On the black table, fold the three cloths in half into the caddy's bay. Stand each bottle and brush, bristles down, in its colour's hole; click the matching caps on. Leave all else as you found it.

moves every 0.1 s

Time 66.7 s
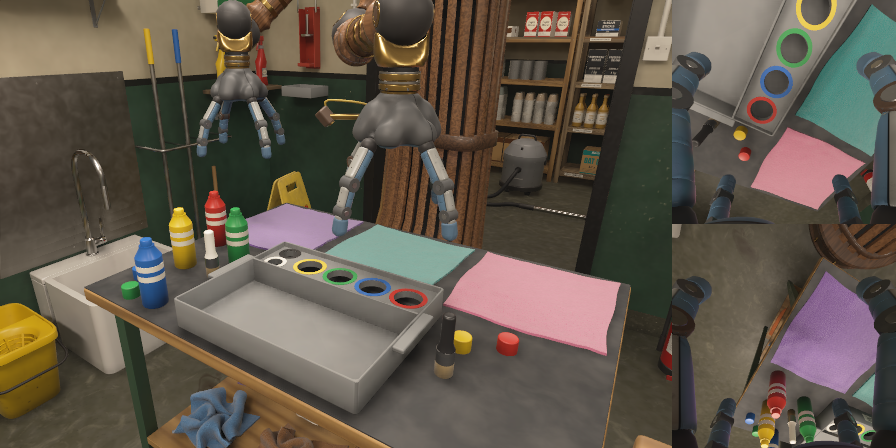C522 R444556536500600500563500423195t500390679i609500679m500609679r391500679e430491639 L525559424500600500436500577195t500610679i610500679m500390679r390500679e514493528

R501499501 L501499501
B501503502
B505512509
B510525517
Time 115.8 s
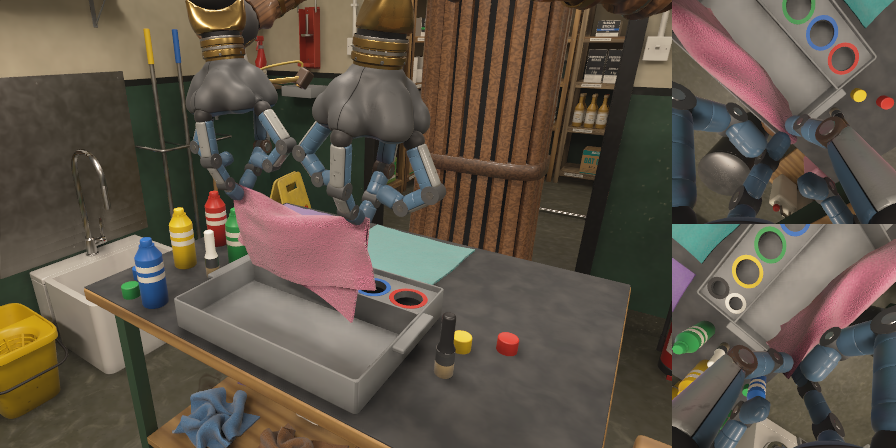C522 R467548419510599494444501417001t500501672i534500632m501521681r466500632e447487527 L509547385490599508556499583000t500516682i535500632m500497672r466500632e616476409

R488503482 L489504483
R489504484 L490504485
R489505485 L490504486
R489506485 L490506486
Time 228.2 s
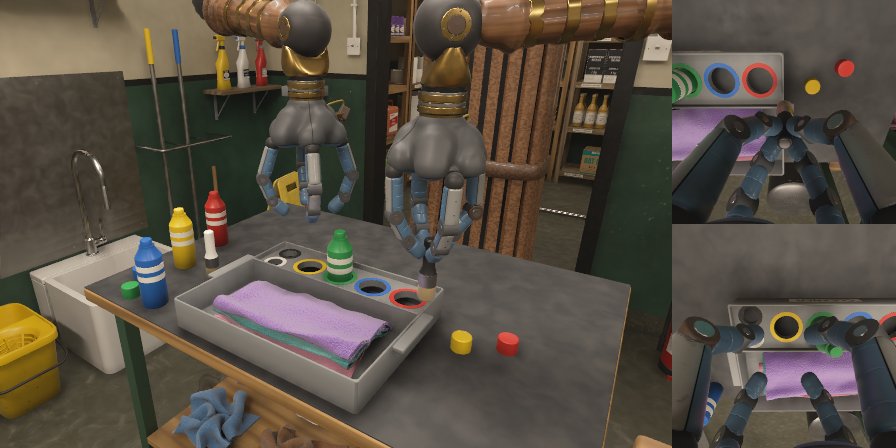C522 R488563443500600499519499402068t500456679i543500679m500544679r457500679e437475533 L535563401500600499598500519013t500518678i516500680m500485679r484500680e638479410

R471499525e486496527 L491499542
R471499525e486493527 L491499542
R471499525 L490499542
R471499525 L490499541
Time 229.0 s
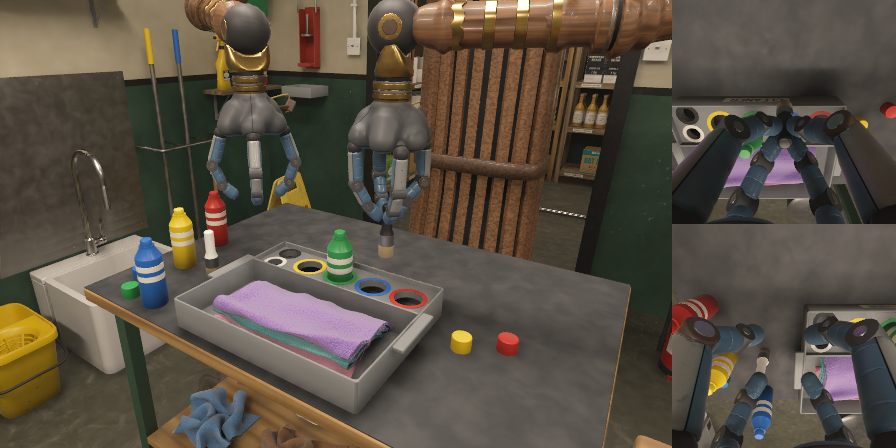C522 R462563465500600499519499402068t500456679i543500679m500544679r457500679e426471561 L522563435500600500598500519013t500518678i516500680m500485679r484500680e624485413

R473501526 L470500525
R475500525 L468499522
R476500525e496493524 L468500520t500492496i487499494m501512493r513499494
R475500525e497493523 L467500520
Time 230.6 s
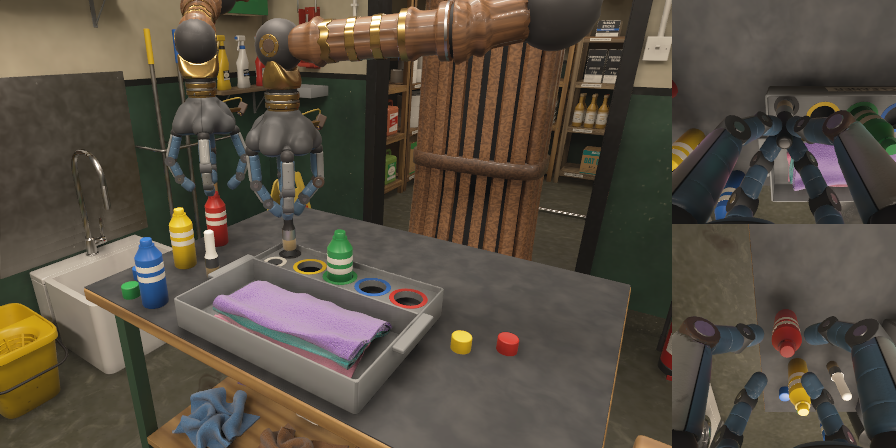C522 R434567491500600500519500402068t500456679i543500679m500544679r457500679e424466590 L479569454500600500598500519013t500517678i516500680m500485679r484499680e580486427

R502500500 L502504500
hold
hold
Li486499493m500513493r513500493
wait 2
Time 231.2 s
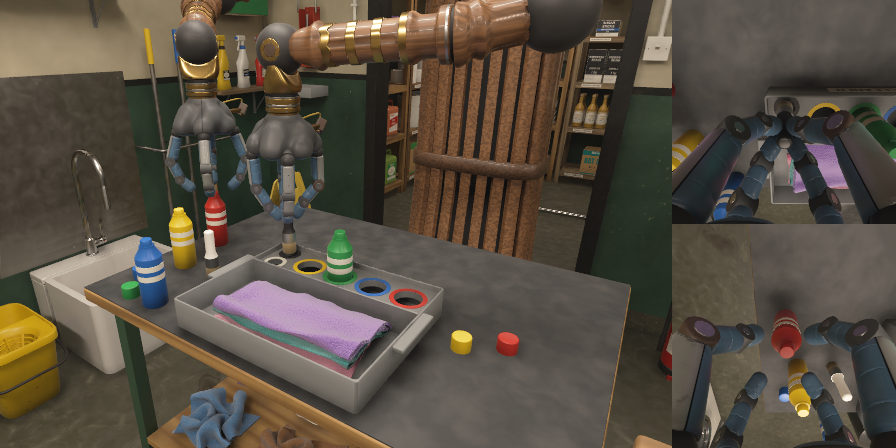C522 R434568490500600500519500402068t500456679i543500679m500544679r457500679e424467590 L479570454500600500598500519013t500517678i516500680m500485679r484500680e580487428

hold
R502499500 L502499500
hold
R502498500 L502499500
R502498500
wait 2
R502500500 L502499500
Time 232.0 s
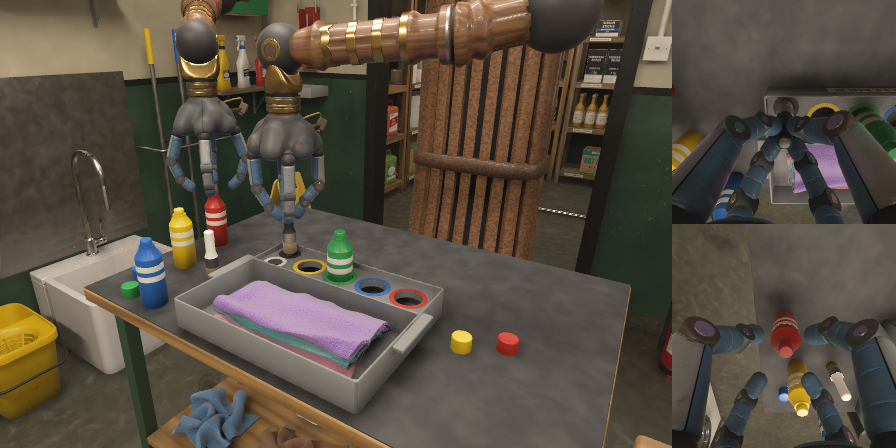C522 R435568490500600500519500402068t500456679i543500679m500544679r457500679e424467590 L480570454500600500598500519013t500517678i516500680m500485679r484500680e580487427

R502501499 L502500499
R502502499 L502501498
R501503500 L501502498
R501504500 L501503500
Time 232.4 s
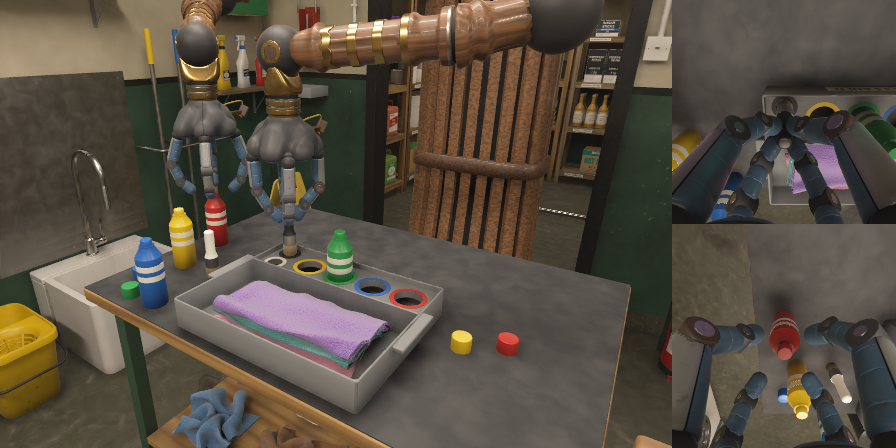C522 R435569490500600500519500402068t500456679i543500679m500544679r457500679e424467589 L480571453500600500598500519013t500517678i516500680m500485679r484500680e580487428

R501505500 L501504501
R502507500 L502505501
R502508501 L502505500
R502509501 L502506500
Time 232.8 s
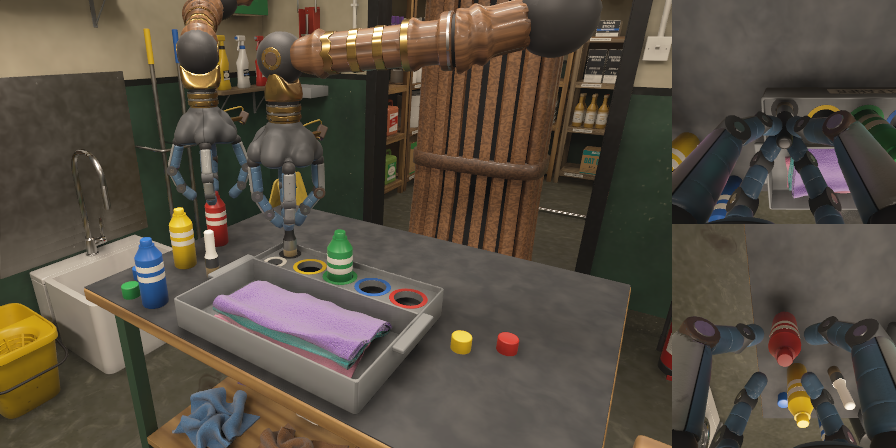C522 R435573490500600500519500402068t500456679i543500679m500544679r457500679e425469589 L480574453500600500598500519013t500517678i516500680m500485679r484500680e581488428

R502510500 L501507500
R501511500 L501508500
R501511500 L501508500
R501511500 L502508500
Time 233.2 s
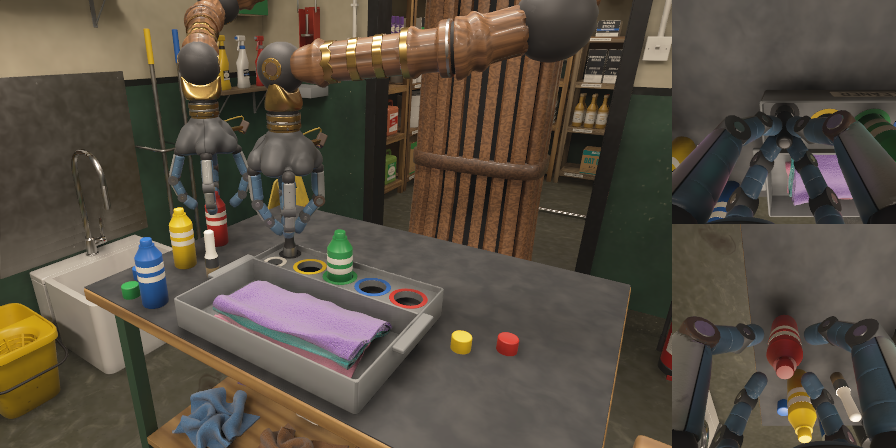C522 R435578490500600500519500402068t500456679i543500679m500544679r457500679e426472588 L480578453500600500598500519013t500517678i516500680m500485679r484500680e580490429

R502511501 L502507501
R502508501 L502505501
R501505500e500501495 L501504500
R501502500 L501502500
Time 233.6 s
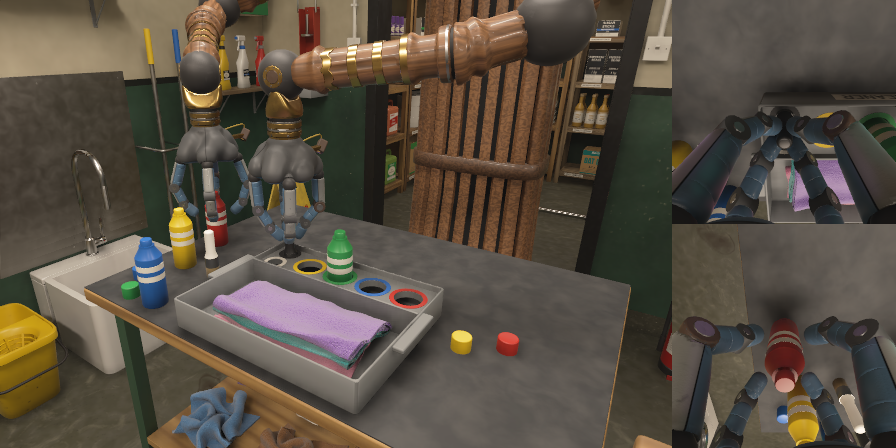C522 R435582490500600500519500402068t500456679i543500679m500544679r457500679e426474588 L480581453500600500598500519013t500517678i516500680m500485679r484500680e580491430

hold
hold
Rt500504499i496500499m500497500r502500500 Lt500495497i489499494m500510495r510500495
Rt500506499i494500499m500495500r504500500 Lt500498499i496500498m500503498r503500498
Rt500506500i495500500r504500500 Lt500501500i501500500m500499500r499500500
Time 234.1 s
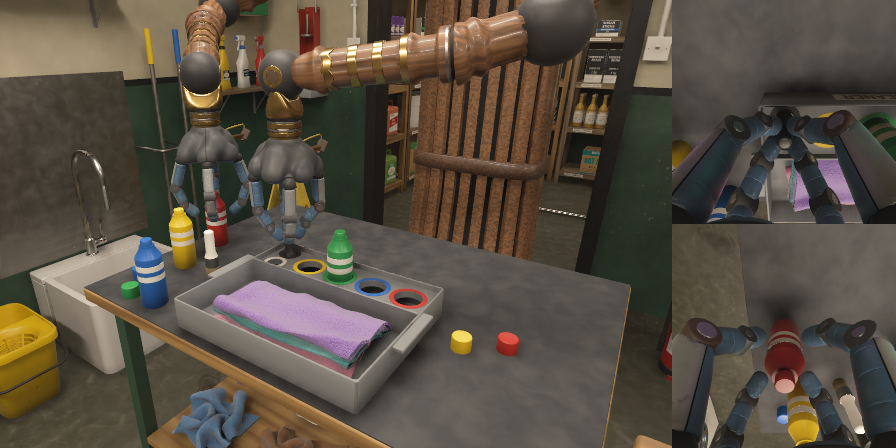C522 R435582490500600500519500402061t500461679i540500678m500541679r459500679e426474587 L480580453500600500598500519014t500518679i517500680m500484679r484500680e580491430

Rt500505500i496500500m500495500r504500500 Lt500501500i501500500m500499500r499500500
Rt500504500i496500500m500495500r504500500 Lt500502500i502500500m500498500r498500500
Rt500505500i495500500m500495500r504500500 Lt500502500i502500500m500498500r498500500
Rt500505500m500495500r504500500 Lt500506499i507500499m500493499r493500499
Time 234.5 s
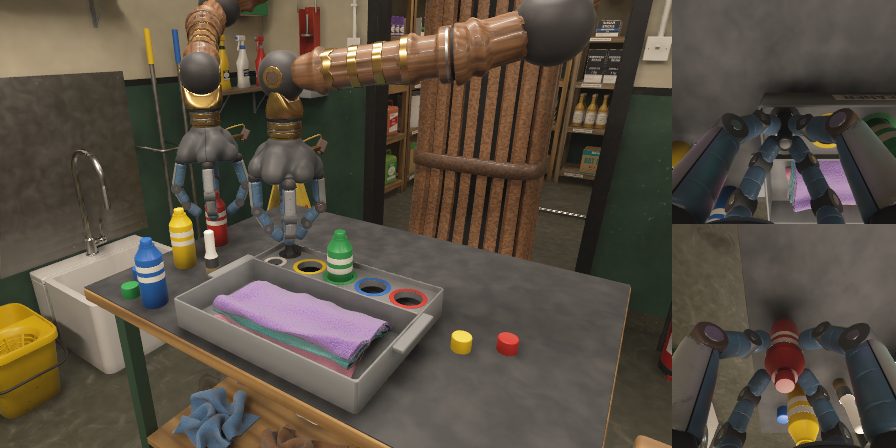C522 R435582490500600500519500402049t500466679i535500679m500535679r464500679e426474587 L480581453500600500598500519019t500521679i519500680m500482679r481500680e580491430

Rt500505500i496500500m500495500r504500500 Lt500511500i512500499m500488500r488500499
Rt500505500i495500500m500495500r504500500 Li511500499m500489500
Rt500505500i495500500m500495500r505500500 Lt500504501
Rt500499500i500499500m500495500r505500500 Li503500500
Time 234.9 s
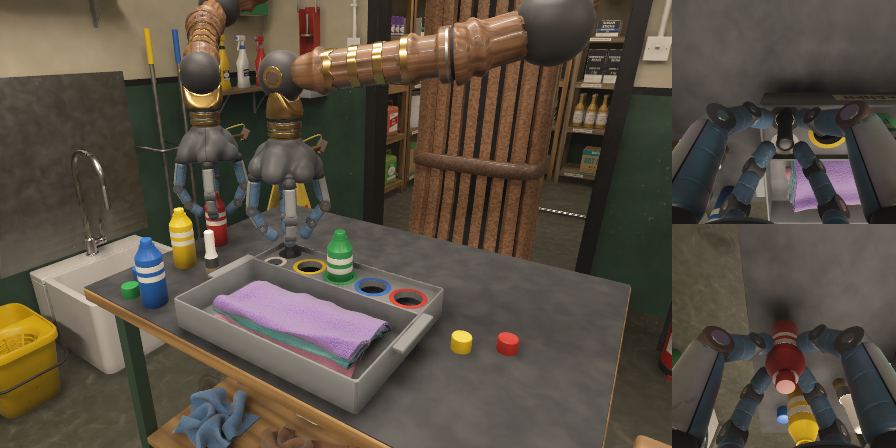C522 R435582490500600500519500402040t500471679i531501679m500531679r468500679e426474588 L480581453500600500598500519039t500530679i530500679m500471679r470500679e580491430

Rm500500499r505500500 Lr499500500
Rr505500500
Rr502500500
Rt500504498i494500498m500493498r504500498
Rt500508497i489500496m500489497r508500496
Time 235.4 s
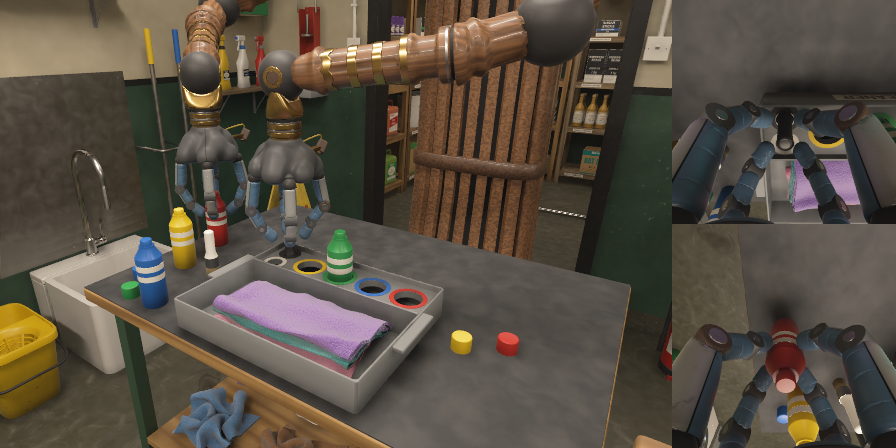C522 R435582490500600500519500402041t500469679i533500679m500530678r472500679e426474587 L480581453500600500598500519039t500529679i530500679m500471679r470500679e580491430

Rt500509497i487500495m500487496r510500495
Rt500508497
hold
Rm501489495
hold
L502498500
R501493500 L502494500e496494498
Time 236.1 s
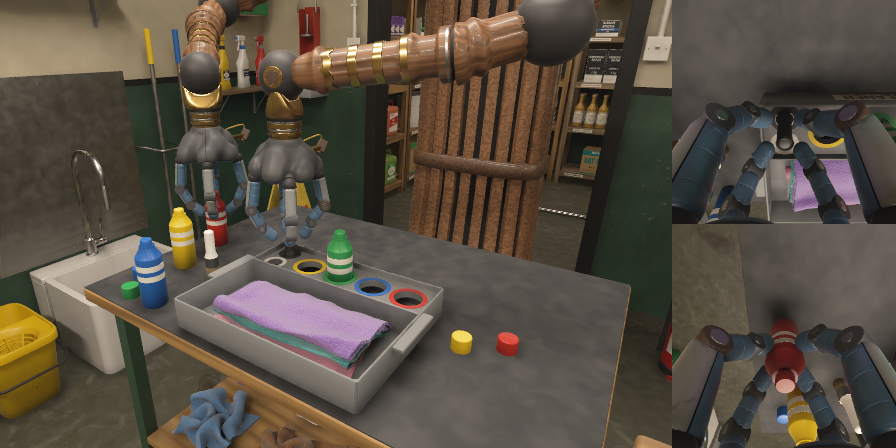C522 R435582490500600500519500402038t500471679i531500679m500528679r473500678e426474588 L480580453500600500598500519039t500529679i530500679m500471679r470500679e580491430

R501486500 L501488500
R502478501 L501481500
R502473501 L502476501
R502470501 L502473501
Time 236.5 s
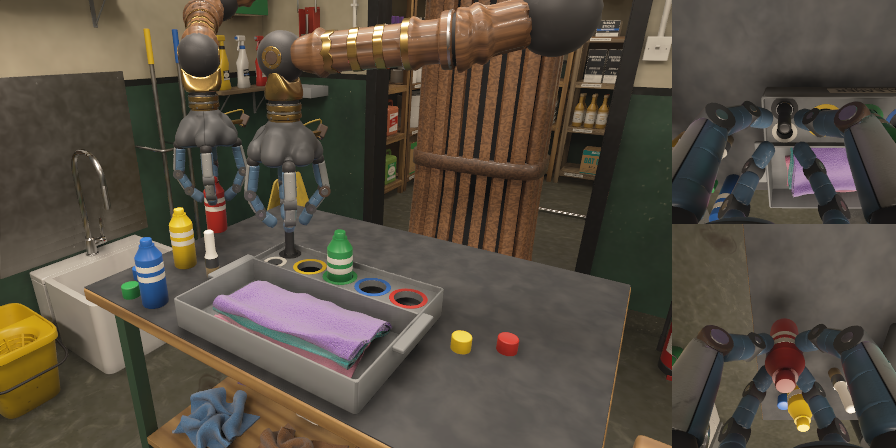C522 R435572490500600499519500402038t500471679i531500679m500528679r473500678e425470589 L480572453499600500598501519039t500529679i530500679m500471679r470500679e581488428

R503471499 L503474500
R512474496e495487494 L510477494
R522479493 L519481488e514491487
R534487489 L530488480i499500500e525494484
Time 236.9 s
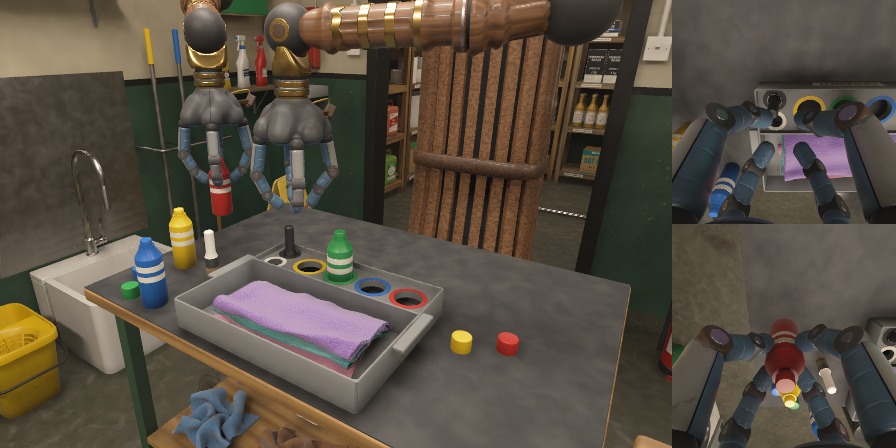C522 R441562488500600499519499402038t500471679i531500679m500528679r473500678e423465588 L485563449499600500598501519039t500529679i530500679m500471679r470500679e585484423

R544495487 L538495475e533499484
R547499485 L541498474
R545499484 L540498474
R543499481 L539499474
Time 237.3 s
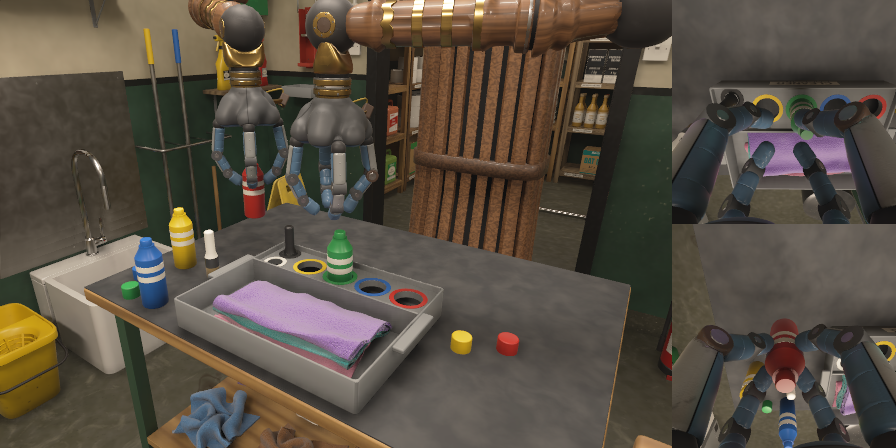C522 R461562481500600500519500402038t500471679i531500679m500528679r473500678e424469578 L502562438499600500598501519039t500529679i529500679m500471679r470500679e603485417

R541499478e505510462 L539500474e536498490
R539499475e506508459 L539500473500500499500e536495490
R540498474500500499500e509510459 L540500473e537496493
R540498474m500488495e511510459 L540500473e538497495
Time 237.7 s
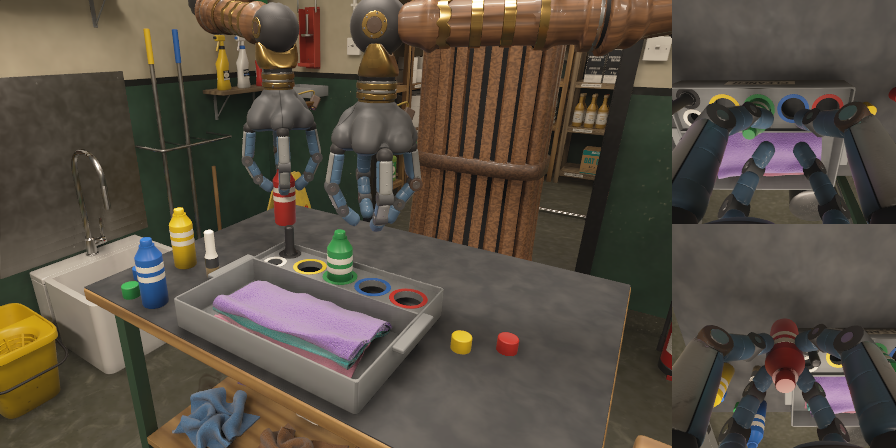C522 R478562470500600500519500402038t500471679i531500679m500528679r473500678e427473562 L519562426499600500598501519039t500529679i529500679m500471679r470500679e621484413

R540499475e513509459 L540500473e537497496
R540499474e515509459 L540500473e536496498
R539499474e517509459 L540500474e536495499
R539499475e518508459 L539501474e535495500
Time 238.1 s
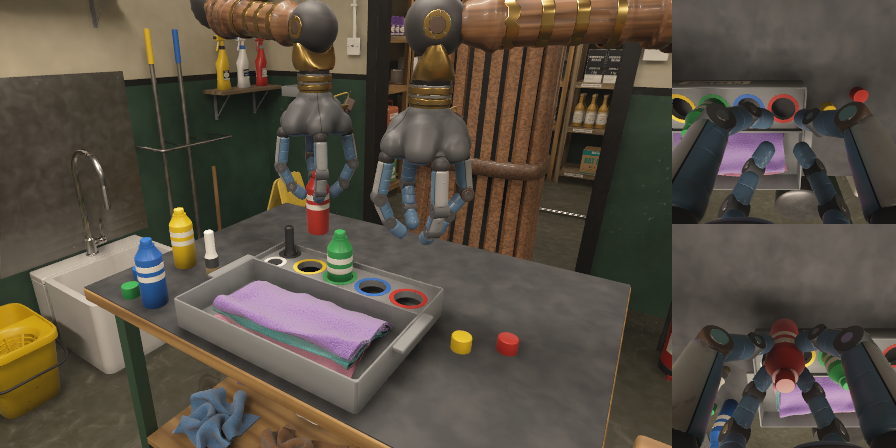C522 R495562458500600500519500402038t500471679i531500679m499528679r473500678e433477544 L537563414499600500598501519039t500529679i529500679m500471679r470500679e639482412

R539499475e520507460 L539501474e534495501
R539498475e522506461 L539500474
R538498475e524505462 L539499474
R538499475e525504462 L539499474
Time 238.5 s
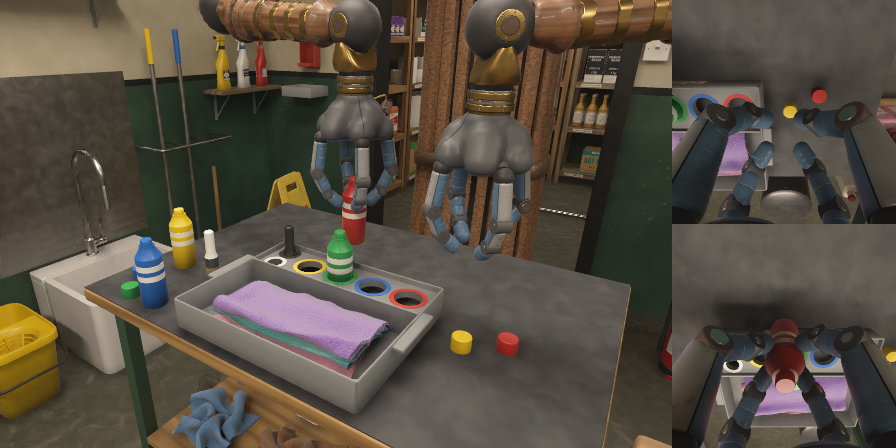C522 R512562447500600501519501402038t500471679i531500679m499528679r473500678e443479527 L554563402500600500598500519039t500529679i529500679m500471679r470500679e655479413

R538499475e526504464 L538500474
R535499474e527503465 L536501475
R530499472e527500467 L534502477
R520499468 L529503481
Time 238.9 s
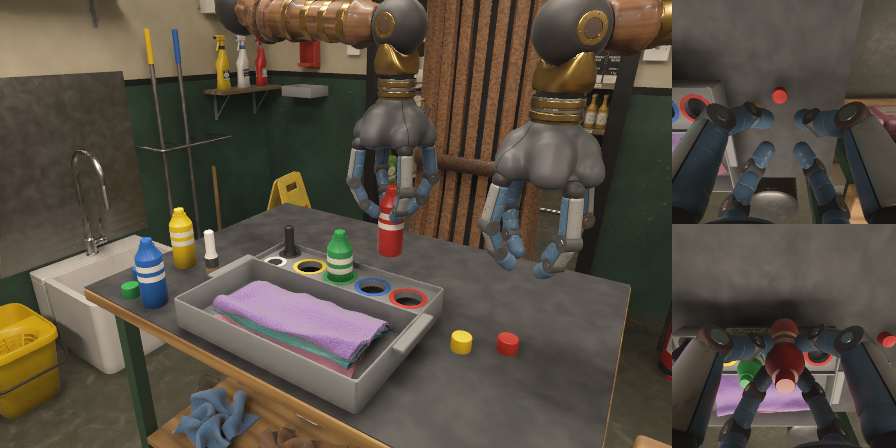C522 R527562434500600501519501402038t500471679i531500679m499528679r473500678e454480511 L570564391500600500598500519039t500529679i529500679m500471679r470500679e669477416

R512499465 L524504484
R508500463 L520505486
R506501464 L519505486
R505504469m500488494r508500496 L518506488
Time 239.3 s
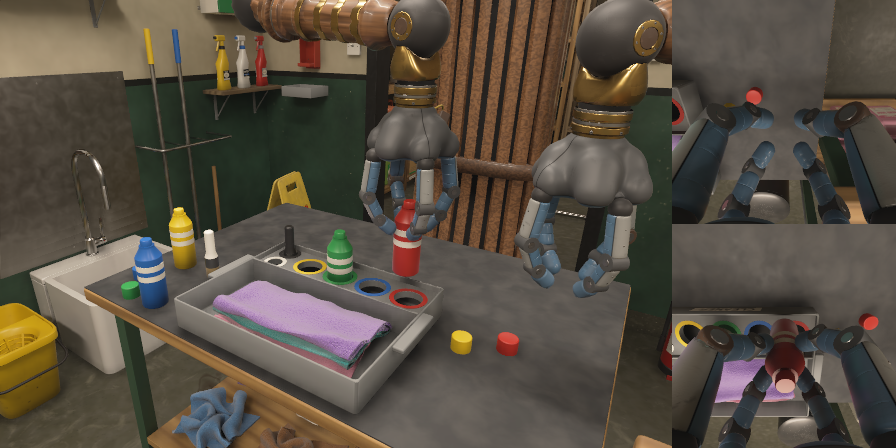C522 R531563417501600501519501402038t500471679i531500679m499528679r473500678e465479500 L579567384500600500598500519039t500529679i529500679m500471679r470500679e675477419

R504507475e521496481 L515507490
R502510486 L509508495
R500511495 L504507499
R499511501 L501505501
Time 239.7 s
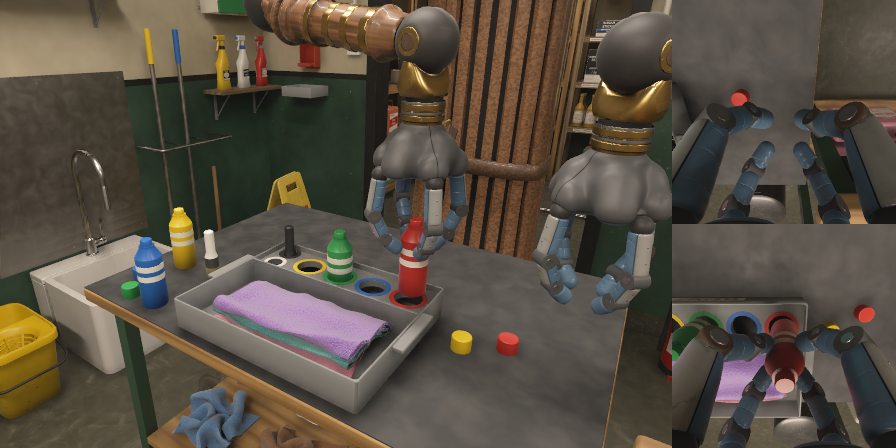C522 R532568411501600501519500402038t500471679i531500679m499528678r472500678e472479495 L583571381500600500598500519039t500529679i529500679m500471679r470500679e677478421

R499508502 L500503501
R499503502
hold
Ri490499495m501488494
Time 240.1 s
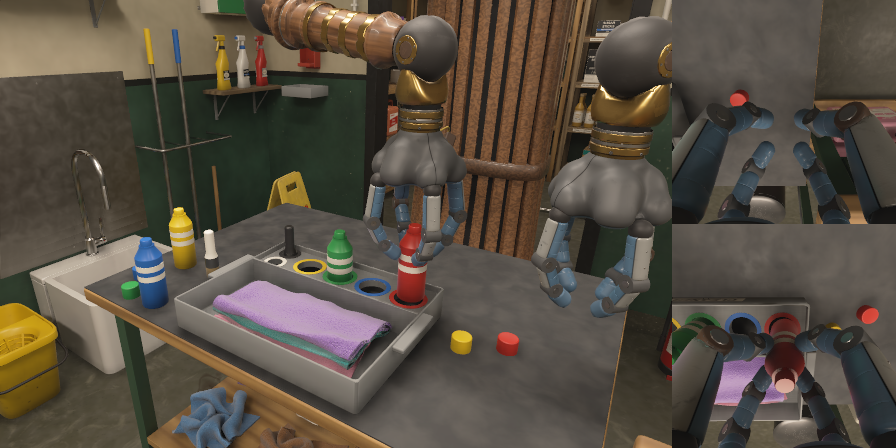C522 R532570412500600500519500402038t500471679i531500679m499528678r472500678e472480496 L583571381500600500598500519039t500529679i529500679m500471679r470500679e677478421

hold
hold
hold
R499499502 L499499502
R498499503 L498499503
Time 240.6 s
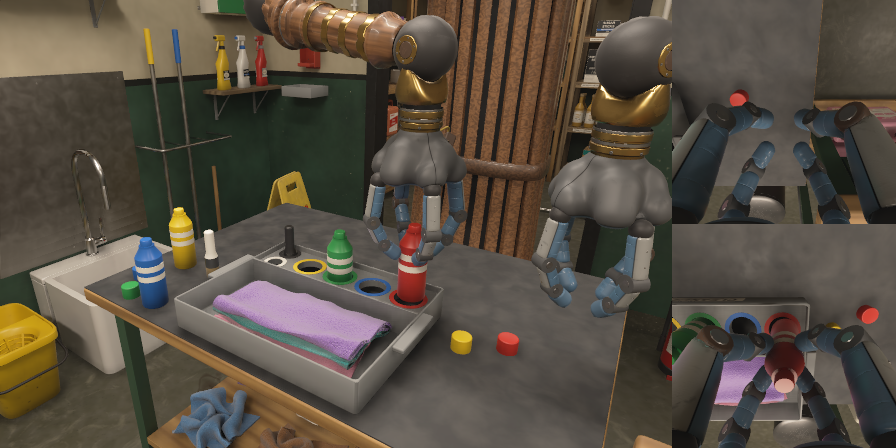C522 R531570412500600500519500402038t500470679i531499678m499528678r473500678e472480496 L583571381500600500598500519039t500529679i529500679m500471679r470500679e677478421

hold
hold
hold
R500499501
R499500501
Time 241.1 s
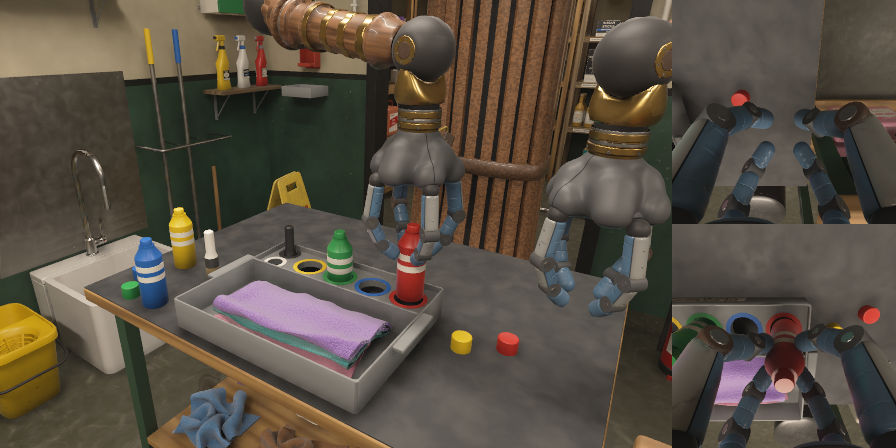C522 R531570412500600500519500402038t500470679i531499678m499528678r473500678e471480496 L582571382500600500598500519039t500529679i529500679m500471679r470500679e677478421

R499502501
R499503502
R500504502
R500505501
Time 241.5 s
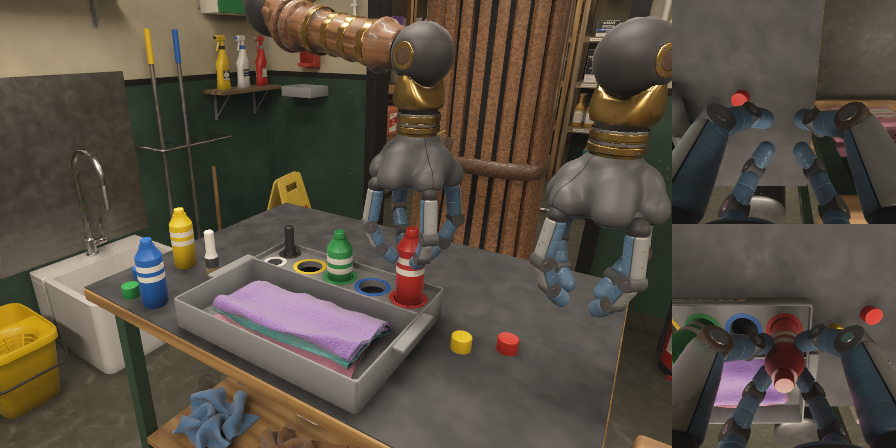C522 R531572412500600500519500402038t500470679i531499678m499528678r473500678e472481496 L582571382500600500598500519039t500529679i529500679m500471679r470500679e677478421

R500506501
R499508502
R499509502
R500509502
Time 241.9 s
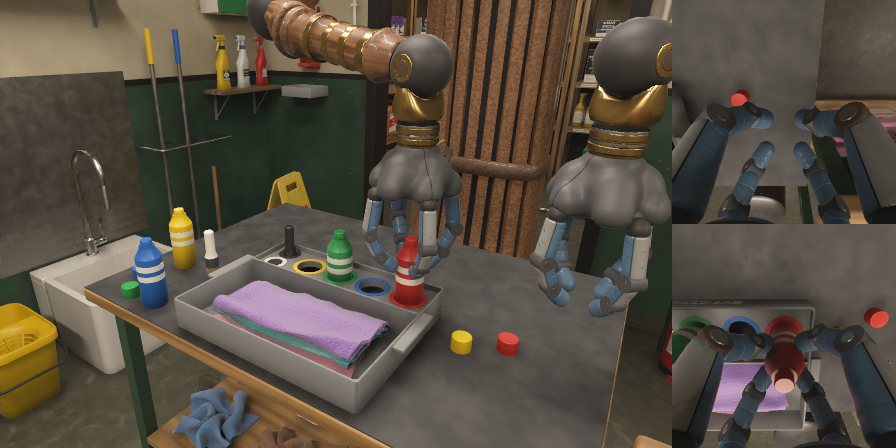C522 R531576412501600500519500402038t500470679i531499678m499528678r473500678e473483497 L583571382500600500598500519039t500529679i529500679m500471679r470500679e677478421

R500508501
R500508501
R500506501
R500504502
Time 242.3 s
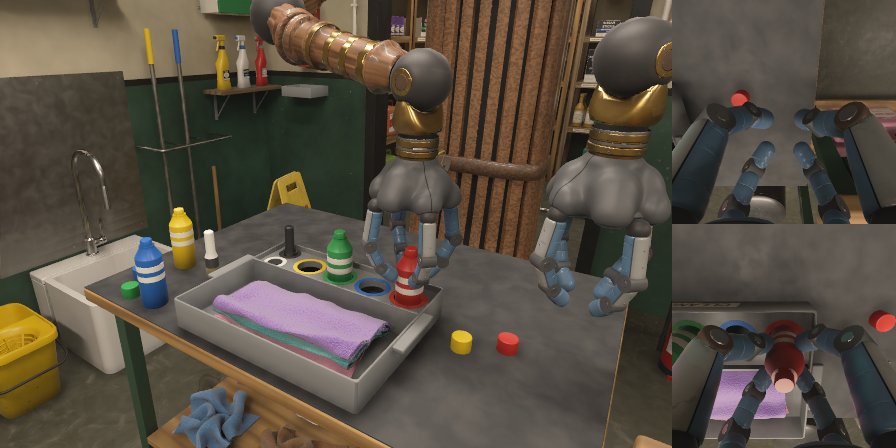C522 R531580412500600500519500402038t500470679i531499678m499528678r473500678e474485497 L582571382500600500598500519039t500529679i529500679m500471679r470500679e677478421

Re503498497
hold
hold
Rt499508496i490500496r508500497
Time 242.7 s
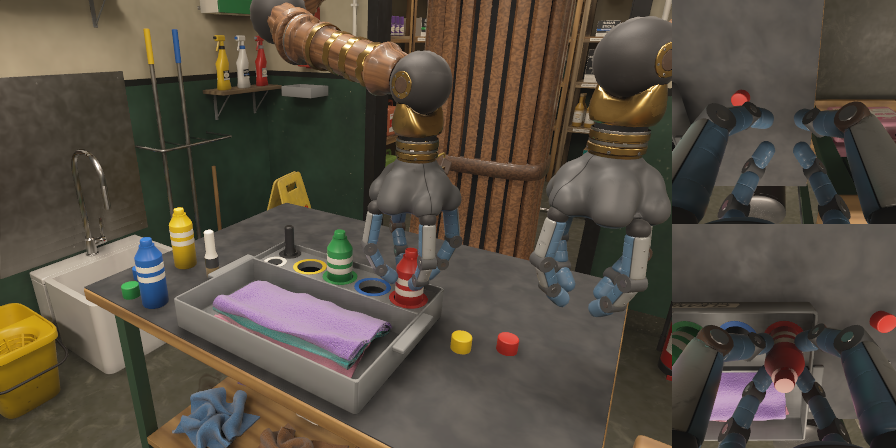C522 R531580412500600500519500402038t500470679i531499678m499528678r473500678e474484497 L582571382500600500598500519039t500529679i529500679m500471679r470500679e677478421

R499500502t499506497i493500497m501491496r506500497
Rt500502499i498500499m500497499r502500499
Rt500499500i501500500m500501500r499500500
Rt500499500i501500500m500501500r499500500
Rt500498500i502500500m500502500r498500500
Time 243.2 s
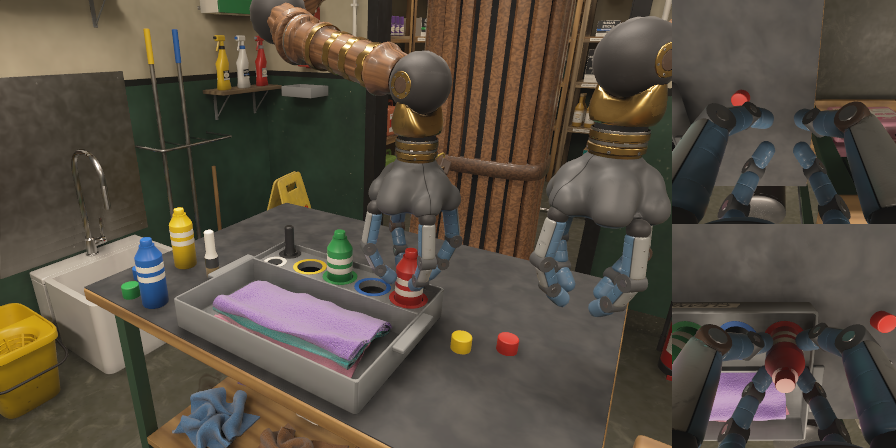C522 R531580412500600500519500402041t500469679i533499679m500530678r471500678e474484497 L583571382500600500598500519039t500529679i529500679m500471679r470500679e677478421

R500500501t500498500i502500500m500502500r497500500
Rt500494500i506500500m500506500r493500500
Rt500489500i511500500m500512500r488500500
Rt500490500i509501500m500512500r488500500
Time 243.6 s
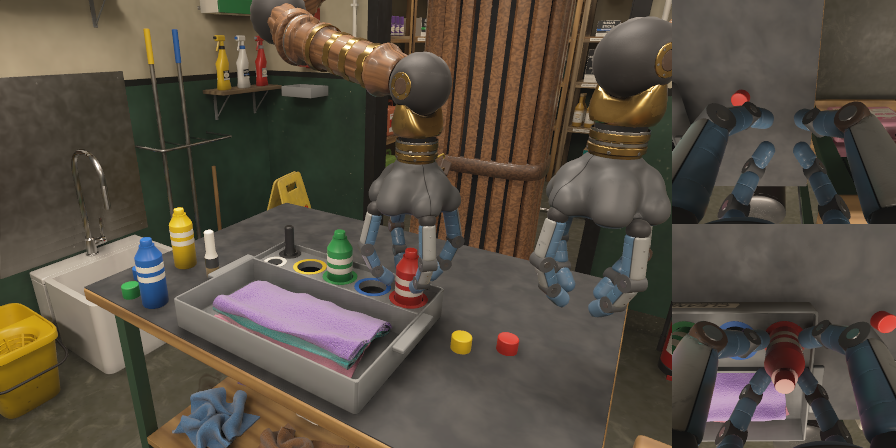C522 R531581412500600500519500402053t500462679i538499679m500535678r465500678e475485497 L582571382500600500598500519039t500529679i529500679m500471679r470500679e677478421

hold
hold
hold
hold
hold
